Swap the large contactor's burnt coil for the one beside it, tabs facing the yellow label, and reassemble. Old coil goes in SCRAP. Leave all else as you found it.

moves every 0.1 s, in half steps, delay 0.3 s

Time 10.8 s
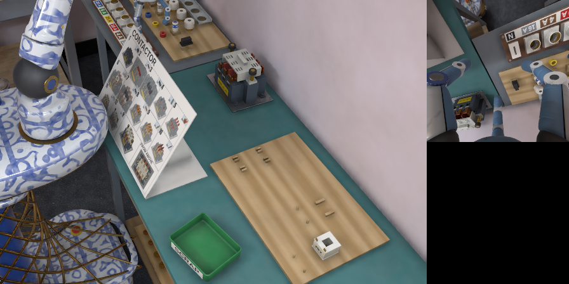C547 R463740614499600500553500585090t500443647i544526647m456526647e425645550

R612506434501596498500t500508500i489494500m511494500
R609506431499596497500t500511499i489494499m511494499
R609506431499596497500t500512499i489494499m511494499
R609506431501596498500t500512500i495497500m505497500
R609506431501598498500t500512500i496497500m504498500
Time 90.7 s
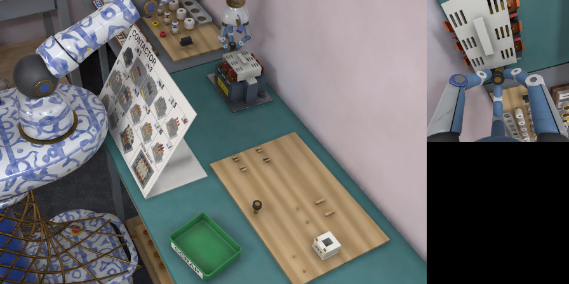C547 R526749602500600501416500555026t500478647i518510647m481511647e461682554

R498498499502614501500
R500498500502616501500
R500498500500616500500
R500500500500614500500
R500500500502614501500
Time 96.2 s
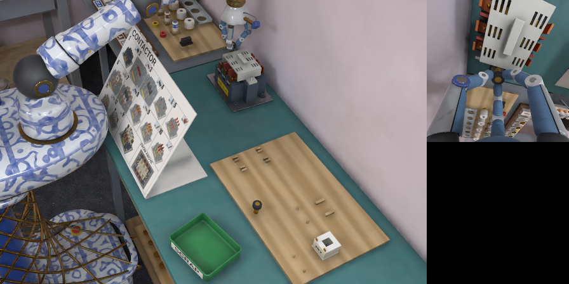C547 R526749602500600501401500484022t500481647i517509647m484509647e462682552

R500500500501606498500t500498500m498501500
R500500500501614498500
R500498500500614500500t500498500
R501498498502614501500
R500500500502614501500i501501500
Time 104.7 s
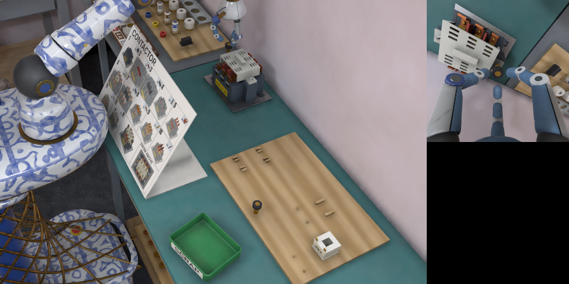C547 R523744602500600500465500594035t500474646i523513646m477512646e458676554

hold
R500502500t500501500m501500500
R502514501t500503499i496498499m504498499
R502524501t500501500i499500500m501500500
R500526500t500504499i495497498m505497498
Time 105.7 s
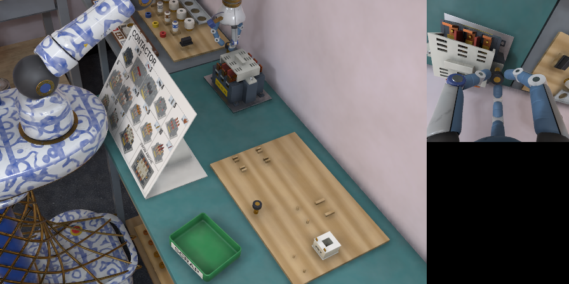C547 R523750602500600500472500596030t500476646i520512646m480511646e458678555

Rt500503500i498498500m502499500
Rt500505500i496497500m504497500
Rt500505500i496497500m504497500
Rt500505500i495497500m505497500
Rt500505500i495497500m505498500
Rt500501499i499499499m502500499
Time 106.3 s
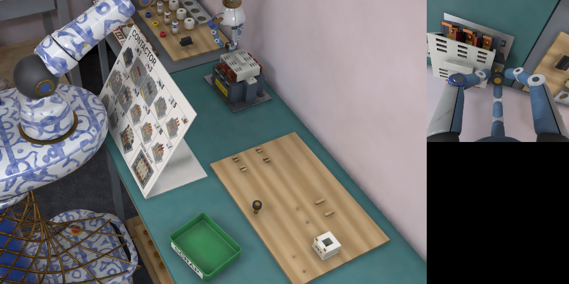C547 R523750602500600500472500596026t500479647i518510647m481510647e458678554

Rt500506497i493496496m507496496
Rt500511494i487493492m513492492
Rt500514493i483491490m516490490
Rt500513494i484491491m516491491
hold
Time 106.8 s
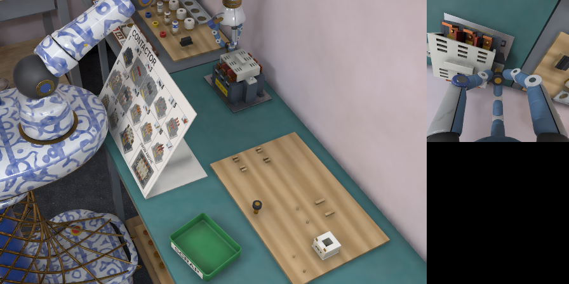C547 R523750602500600500472500596020t500482647i516509646m484509646e458678554

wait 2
R500498500
R500496500
R500494500
R499494502
hold
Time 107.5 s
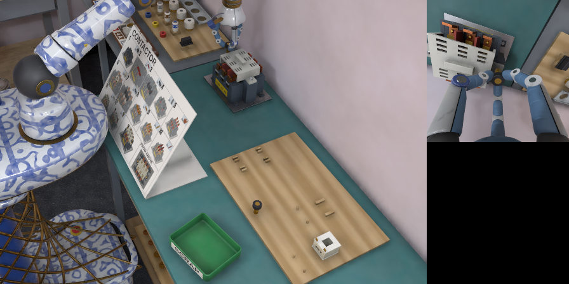C547 R523750602500600500472500596019t500483646i516509646m485509646e458678554

hold
hold
R500490500
R500478500
R499464497
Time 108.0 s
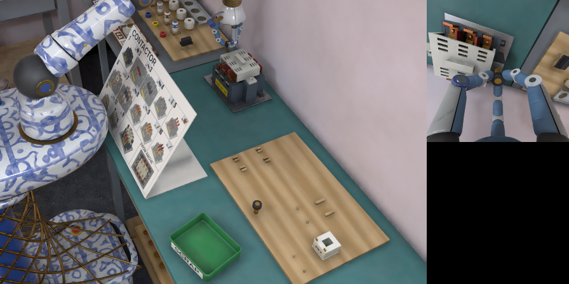C547 R523749602500600500472500596019t500483646i516509646m485509646e458678554

R498458490
R496462464500506500500
R493476430500514500500
R490494400500520500500
R490510383500522500500
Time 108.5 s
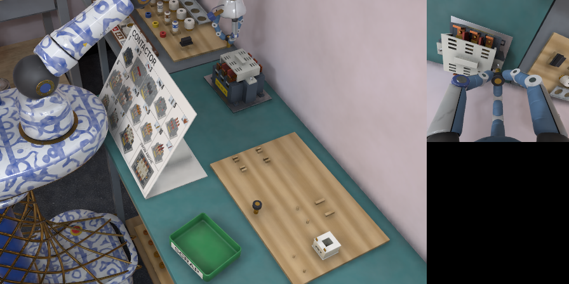C547 R523741599500600500473500596019t500483646i516509646m485509646e457673552

R492520375500524500500i484492491m515490491
R493524371499524502500e481454451
R496524370499524502500e488466456
R499524372499526502500
R504524372500526500500
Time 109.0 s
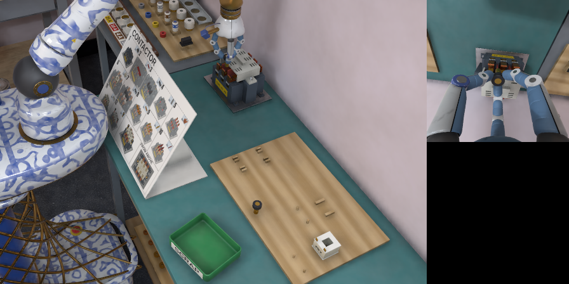C547 R521744569500600500493500600019t500483646i515509646m484509646e450655537

R508524373500524500500
R510526372497524501500
R512526373497526501500
R516524374500526500500
R518524373500524500500
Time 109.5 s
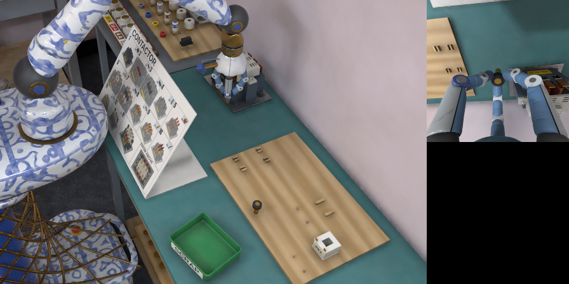C547 R523750535500600500516500599019t500483646i515509646m484508646e451651525

R522524375498524499500
R524526376498524499500
R528526377498524499500
R529528380498524499500
R530534393500522500500e537550457
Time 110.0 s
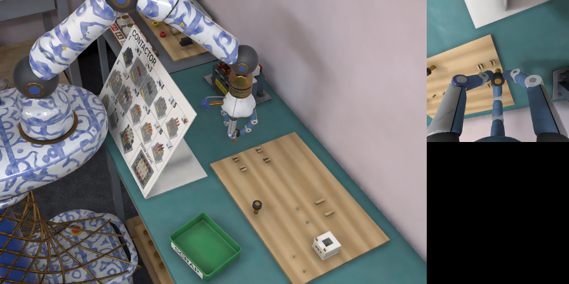C547 R528757501500600500539500592019t500483646i515509646m484508646e458655512

R527540409500518500500
R518544442498512499500
R507540473
R503524493
hold
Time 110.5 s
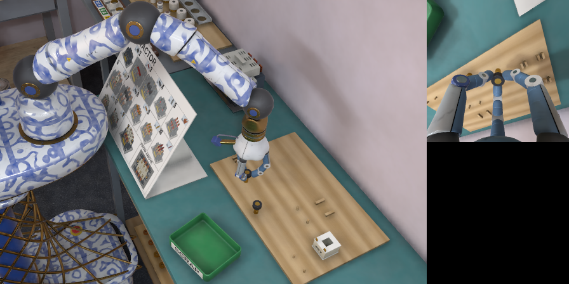C547 R535767475499600500555500584019t500483646i515509646m484508646e468668501

hold
R499500502
hold
R497502501
R496506500501502498500
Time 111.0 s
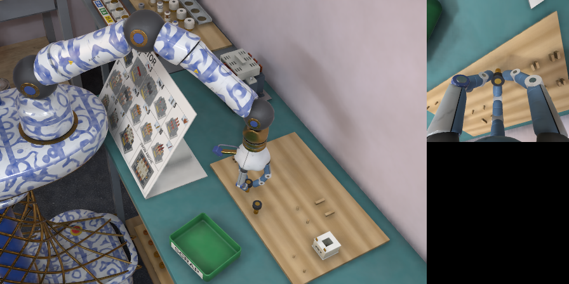C547 R536770474500600500555500584019t500483646i515509646m484508646e469670500

R496506500
R498506499
R500506500
R500506500
R500504500
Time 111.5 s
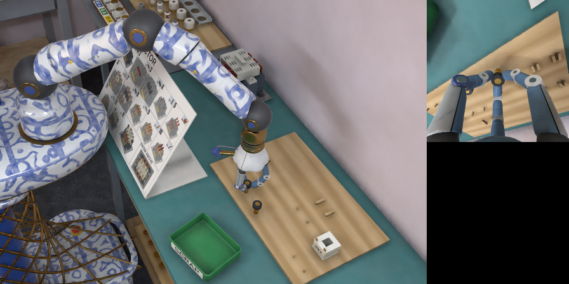C547 R535772474500600500556500583019t500483646i515509646m484508646e469670500

hold
Ri485491492m516491492
hold
Rt500509496i488493494m512493494
Rt500503499i496498498m504498498
Rt500499500i500501500m499500500
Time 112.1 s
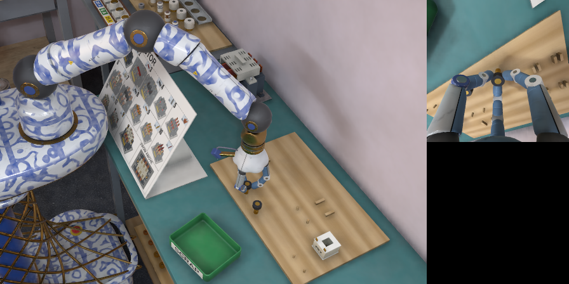C547 R535773474500600500556500583019t500483646i515509646m484509646e469670500

Rt500499500i501501500m499500500
R500504500t500498500i501501500m499500500
Rt500498500i502501500m498501500
Rt500497500i502501500m497502500
hold
Rt500498500i502501500
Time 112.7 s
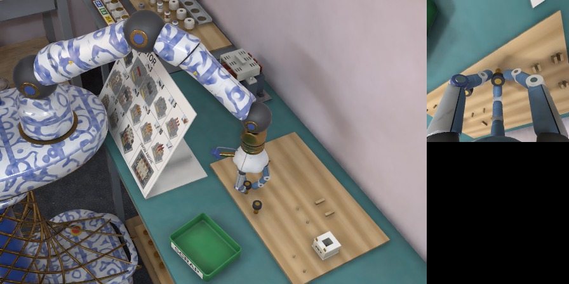C547 R535773474500600500556500583024t500480646i517510646m482509646e469670500

hold
Rt500499500
R500498500t500499500m500501500
R500496500i501500500
R500490500
R499482502
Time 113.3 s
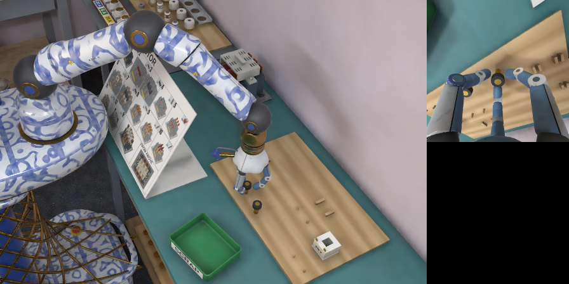C547 R535773474500600500556500583030t500477646i520512646m480511646e469670500

R500464511
R500448526500502500500
R499448558500508500500
R499458591500512500500
R499468612500514500500
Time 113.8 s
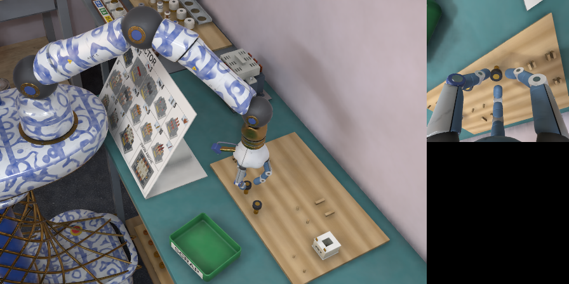C547 R535766477500600500556500583031t500476646i521512646m480512646e467666501

R498474623500514500500
R499476627500516500500
R499478627502516501500
R499478627502514501500
R500478626500514500500
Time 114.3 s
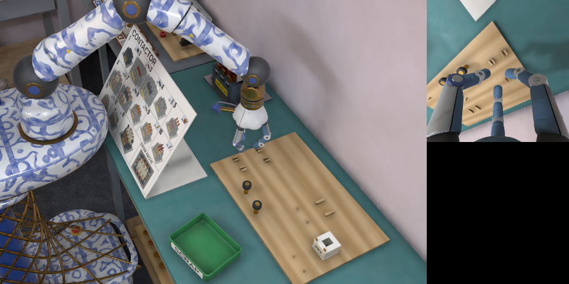C547 R535757506501600500566500575031t500476646i521512646m480512646e461660517

R499478627500516500500e486508564
R499478627502516501500e489512563
R498478629502514501500
R499478627500514500500
R499480627501516498500
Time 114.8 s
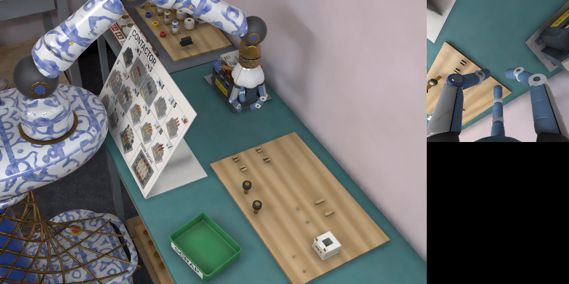C547 R534751540500600500576500565031t500476646i521512646m480512646e458660533

R499480627503516499500
R498482623502514501500
R499486612500512500500
R498492588501510498500
R499496558503508499500
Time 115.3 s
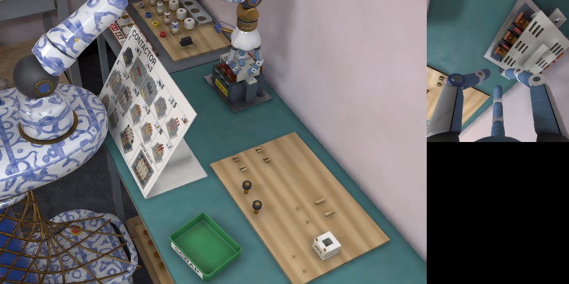C547 R533745574500600500585500553031t500476646i521512646m480512646e458669547

R499498528
hold
hold
hold
hold
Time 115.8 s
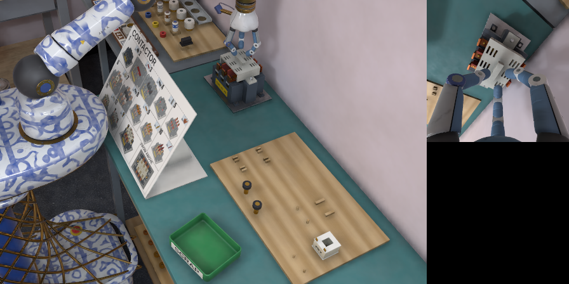C547 R532744587500600500588500548031t500476646i521512646m480512646e459677552

hold
R503498499
hold
R501500498
hold
hold
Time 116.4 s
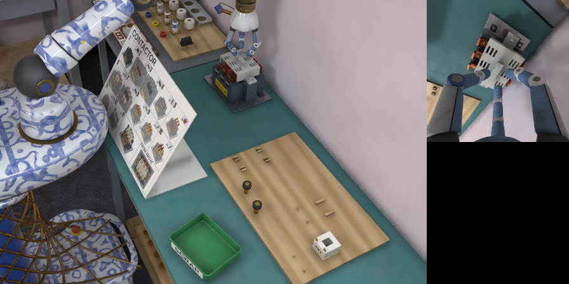C547 R533744587500600500587500548031t500476646i521512646m480512646e460677552

hold
R503516497500498500500t500499500i501501500m499500500
R506530496
R505532498
R501524498
R498512499
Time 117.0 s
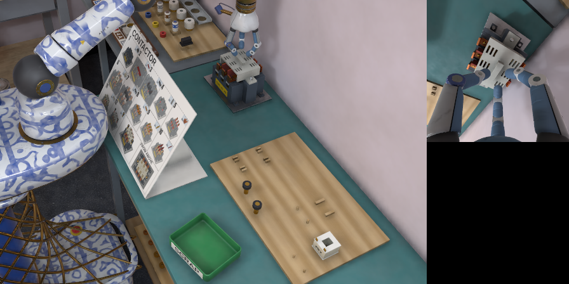C547 R533746587500600500587500549032t500476646i521512646m479512647e460678552

R500504500
hold
hold
Rt500502500i498499500m502499500
Rt500505500i496498500m504498500
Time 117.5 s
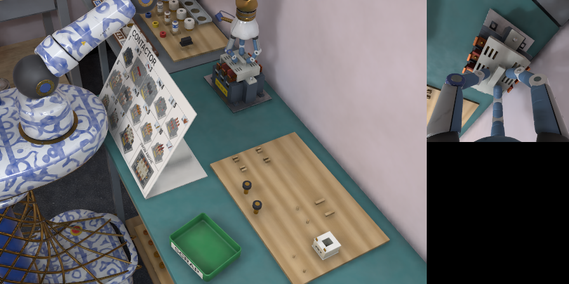C547 R534751587500600500587500549033t500475646i522512646m479512647e460679552

Rm504498500
Rt500505500i496498500m504498500
Rt500505500i496498500m504497500
Rt500499500i496498500m504497500
Rt500499500i496498500m504497500
Ri496497500m500500499
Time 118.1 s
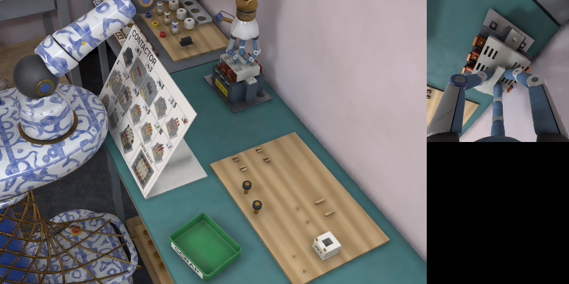C547 R534751587500600500587500549023t500481647i517510646m483510647e460679552

Ri496497500
Ri496497500m499501500
Ri495497500
Ri495496499
Ri494496499
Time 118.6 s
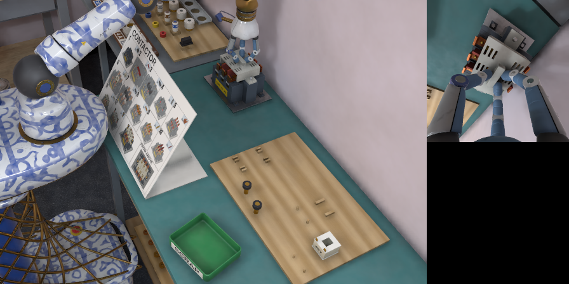C547 R534751587500600500587500549019t500480647i513508647m485509646e460679552

Ri496497499
Rt500508497i492494495m508495496
Rt500514494i485490490m515491492
Rt500518491i481487485m519489488
R500498500i485487487m513491491
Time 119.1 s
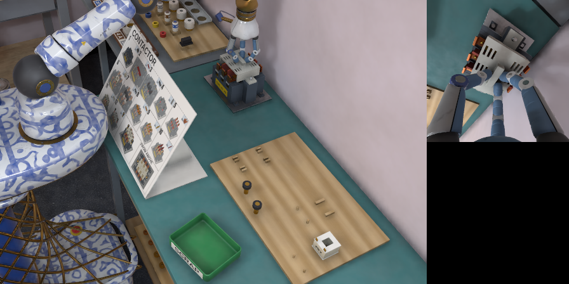C547 R534751587500600500587500549015t500480647i508506647m486508646e460679552

R500496500t500517492i483487487m513491491
R501486503496498505500
R501476503493498506500
R502464501496500505500
R496452500
